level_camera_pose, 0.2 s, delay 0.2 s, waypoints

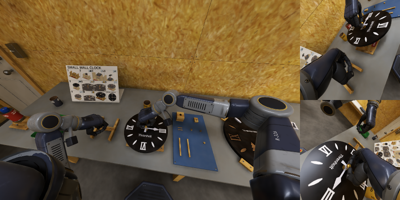R -25 507 299, -2 100 0, -100 -2 -6, 1, tips 15 35 107, 21 57 108, 7 45 69, -10 42 62, -22 41 55. L -255 490 256, 0 100 0, -68 0 -73, 0, tips 17 -40 106, 19 -51 108, 7 -44 68, -10 -41 60, -22 -40 55. Base. Camera 634, 0 70 71, 100 0 0
R494627325498600500400498494001t500500500i500500500m500500500r500500500l500500500 L436623314500600500432500427000t500500500i500500500m500500500r500500500l500500500 B500500500

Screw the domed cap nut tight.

R494627324498600499400498494003t504499499i497504499m500500499 L436623314500600500432500426001t500499499i500503499l501500499
